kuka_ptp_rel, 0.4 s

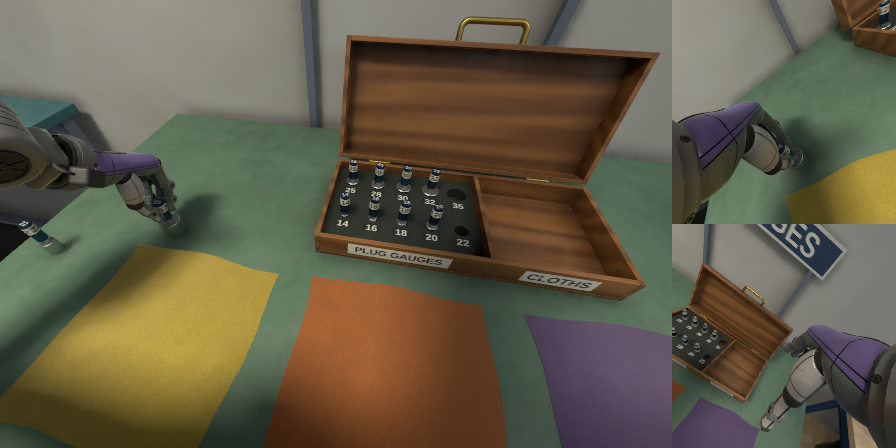R joints 45 118 29 102 -64 87 -156, 390 -352 403, 0 0 -100, 100 0 0, 96, tips 15 -12 123, 21 106 124, 4 106 125, -13 107 122. L joints 107 91 -81 125 63 -56 42, 460 352 54, 0 0 -100, -100 0 0, 8, tips 15 -35 124, 21 -59 125, 4 -55 125, -13 -52 122. Torso joints 359. Base. Head 9 49. Camera 184 12 386, 65 10 -75, 15 -99 0

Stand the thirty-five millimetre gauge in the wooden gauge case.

R: PTP_REL {A1 0.11, A2 -0.07, A3 -0.02, A4 0.04, A5 -0.02, A6 0.07, A7 0.00}
L: PTP_REL {A1 1.39, A2 0.29, A3 2.15, A4 0.34, A5 2.78, A6 -2.61, A7 -1.39}
L: GRIP(0.0)
L: SET_thumb({thumb_x 0.7, thumb_y -1.8, thumb_z -1.2})
